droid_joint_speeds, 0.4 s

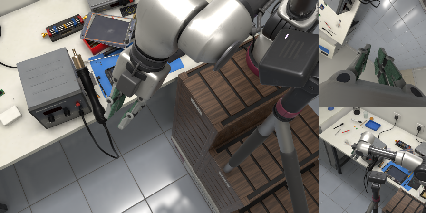R joints -106 11 83 -5 58 -9, 177 534 1259, -6 47 -88, -90 -41 -16, 22. Camera -67 586 1821, 35 -20 -91, -50 -87 0

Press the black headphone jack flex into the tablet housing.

[0.45, 0.02, 0.18, 0.55, -0.17, 0.83, 0.80]
